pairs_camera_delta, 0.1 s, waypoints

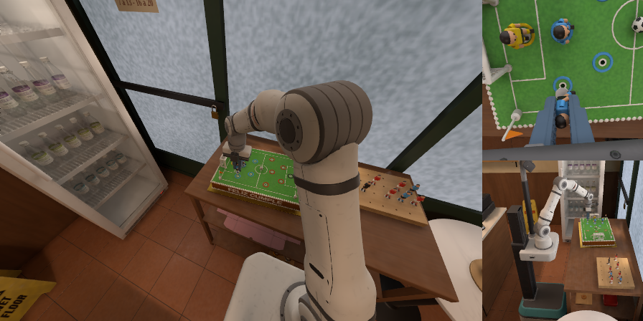R -17 28 730, 0 69 73, 96 21 -20, 12. Base. Camera 679, 0 -69 -72

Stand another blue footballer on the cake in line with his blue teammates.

position x=+0 y=+15 z=+15 grip=-3 | base forward=+0 left=+0 turn_left=+0.0
